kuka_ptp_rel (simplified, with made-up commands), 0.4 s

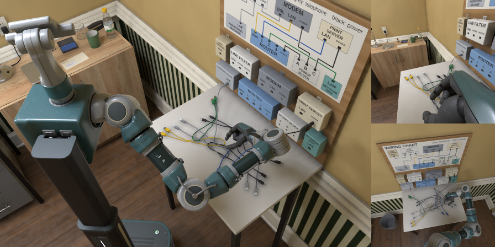R joints -45 38 75 87 112 -105 -34, 145 -505 224, -4 66 -75, 99 13 6, 13, tips 16 27 124, 15 66 126, 7 43 74, -10 40 66, -22 39 59. Torso joints 865. Base. Camera -626 -485 1248, 64 11 -76, 8 -99 -8

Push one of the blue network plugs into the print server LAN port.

PTP_REL {A1 -1.47, A2 6.86, A3 -11.03, A4 -5.77, A5 0.24, A6 -1.59, A7 -15.09}
GRIP(12.4)
